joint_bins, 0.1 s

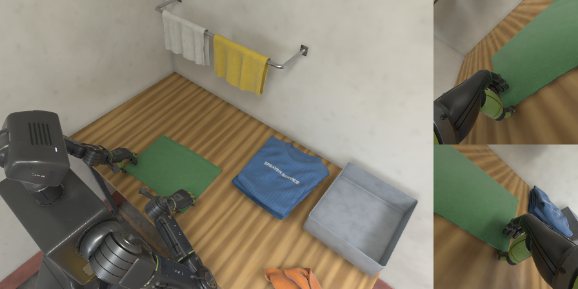R joints 25 31 -67 128 -3 -90 68, 361 -65 817, 8 2 -100, 99 5 9, 44, tips 14 17 124, 21 76 125, 4 77 125, -13 77 121, -28 79 110. L joints 30 73 -74 136 4 -65 86, 341 259 817, 7 0 -100, -100 -6 -7, 44, tips 15 -18 124, 21 -76 125, 4 -76 125, -12 -77 121, -27 -79 110. Torso joints 433. Base. Camera 11 -575 1924, 48 43 -76, 67 -75 0

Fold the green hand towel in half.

128 128 128 128 128 128 128 87 128 133 126 128 126 127 128 126 127 128 128 128 128 128 128 128 128 128 127 129 128 128 88 128 122 126 128 131 127 128 130 127 128 128 128 128 128 128 128 128 128 128
